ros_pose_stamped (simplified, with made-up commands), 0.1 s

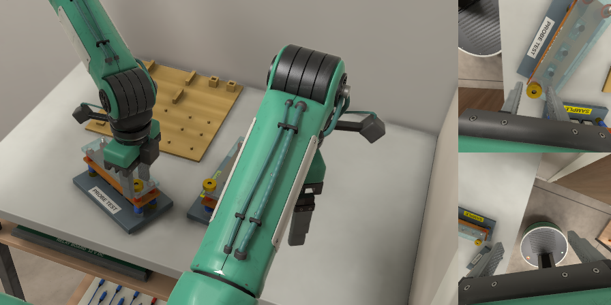R 578 11 301, 0 0 -100, 0 -100 0, 110. L 373 266 104, 1 1 -100, 58 81 1, 41. Base. Camera 384 -531 917, 14 72 -68, 99 -15 5
right_pose: {position: {x: 0.5779, y: 0.0109, z: 0.3008}, orientation: {x: 1.000, y: 0.000, z: -0.001, w: 0.001}}
right_gripper: {position: 0.1100}
left_pose: {position: {x: 0.3730, y: 0.2658, z: 0.1043}, orientation: {x: 0.307, y: 0.952, z: 0.004, w: 0.003}}
left_gripper: {position: 0.0406}
base: {forward: 0.0000, left: 0.0000, turn_left: 0.000}

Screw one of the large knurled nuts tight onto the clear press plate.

right_pose: {position: {x: 0.5779, y: 0.0108, z: 0.3007}, orientation: {x: 1.000, y: 0.000, z: -0.001, w: 0.001}}
left_pose: {position: {x: 0.3730, y: 0.2654, z: 0.1043}, orientation: {x: 0.298, y: 0.954, z: 0.007, w: 0.003}}
base: {forward: 0.0000, left: -0.0001, turn_left: 0.000}
